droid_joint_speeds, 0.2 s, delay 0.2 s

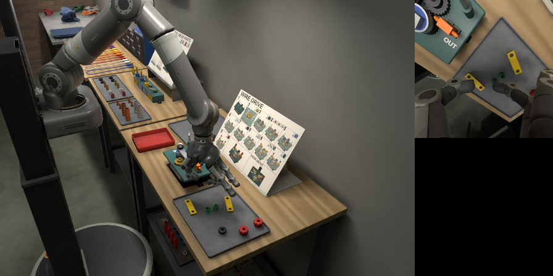R joints 37 44 -13 105 7 38 -18, 425 -392 102, 0 0 -100, 61 -79 0, 33, tips 0 -29 158, 30 118 163, 0 27 160, -30 124 157. Torso joints 868. Base. Camera -6 -1231 863, 40 75 -52, 89 -47 1

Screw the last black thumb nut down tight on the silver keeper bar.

[0.54, 0.29, 0.43, -0.53, -0.62, 0.24, -1.58, 0.79, 0.000, 0.000, 0.000, 0.000, 0.000, 0.000, 0.000, 0.000, 0.000, 0.000, 0.000, 0.000, 0.000, 0.000, 0.000, 0.00]
